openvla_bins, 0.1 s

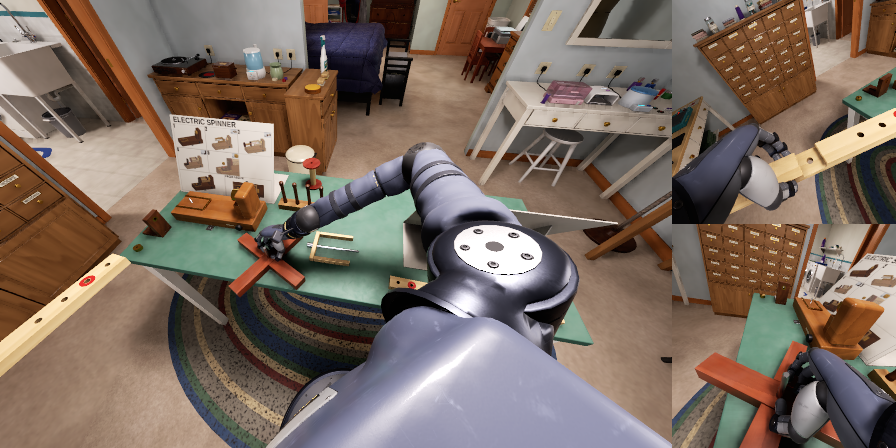R -220 101 726, -28 82 50, -82 -47 31, 14, tips 17 26 107, 18 67 108, 6 43 71, -10 40 63, -21 39 57. L -543 253 294, 8 43 90, 96 21 -18, 29, tips 13 -23 124, 22 -67 125, 4 -67 125, -10 -43 56, -22 -42 51. Base. Head -44 50. Camera 654, 0 -64 -77

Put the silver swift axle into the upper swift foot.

129 125 126 128 128 128 37 128 128 128 128 128 128 128 129 129 128 128 129 128 128 128 128 128 128 128 128 128 38 128 128 128 128 128 128 128 128 128 128 128 128 128 128 128 128 128 128 128 128
